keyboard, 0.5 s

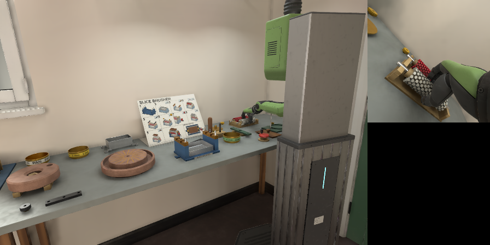R 460 400 1535, 6 89 45, -46 -37 81, 37, tips 15 20 124, 24 72 125, 7 72 125, -10 40 60. Base. Camera 438, -1 25 97, 100 5 0

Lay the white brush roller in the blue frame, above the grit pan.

> d14 r66 w6 k2 e2 j1 x15 thumb 1 1 0 ring 0 1 -3
